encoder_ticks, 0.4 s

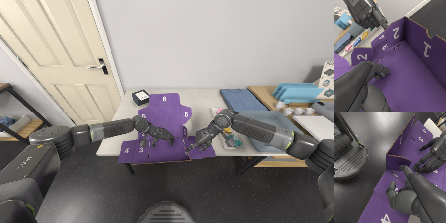R joints 66 52 -80 103 86 -69 -45, 405 -209 840, 2 -31 -95, -5 95 -31, 0, tips 32 78 95, 25 145 94, 5 40 64, -10 38 59, -22 37 54. L joints 69 31 -94 86 95 -41 -39, 452 27 796, 1 -2 -100, -11 99 -2, 96, tips 16 9 123, 21 -106 124, 4 -106 125, -13 -107 122, -28 -105 102. Torso joints 311. Base. Head 0 41. Camera 88 -1 1408, 73 0 -68, 0 -100 0
2801,2635,1134,3217,3024,1259,1531,0,32,78,95,25,145,94,5,40,64,-10,38,59,-22,37,54,2837,2399,979,3027,3130,1587,1604,96,16,9,123,21,-106,124,4,-106,125,-13,-107,122,-28,-105,102,311,0,0,2048,2049,2518

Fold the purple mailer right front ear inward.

2841,2510,1077,3182,2979,1192,1472,0,32,78,94,29,139,102,5,40,64,-10,37,60,-22,37,54,2835,2391,970,3017,3124,1580,1609,96,17,8,123,21,-106,124,4,-105,127,-12,-107,122,-29,-105,102,311,0,0,2048,2048,2518
